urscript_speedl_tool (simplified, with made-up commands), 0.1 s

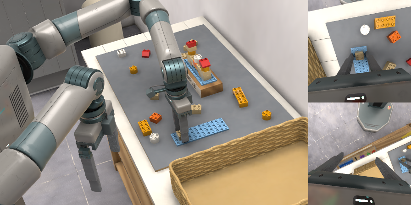R -234 892 914, 0 100 0, 27 0 96, 128. L -51 1158 1314, 0 100 0, -32 0 95, 50. Base. Camera 1931, -8 61 79, 99 13 0

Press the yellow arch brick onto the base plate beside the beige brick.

right: speedl(in_tool([0.000, 0.000, 0.000, 0.00, 0.00, 0.00]), a=5)
right: rq_move(0)
left: speedl(in_tool([-0.071, 0.024, -0.102, 0.00, 0.01, -0.44]), a=5)
left: rq_move(154)
set_base([0.000, 0.000, 0.00])
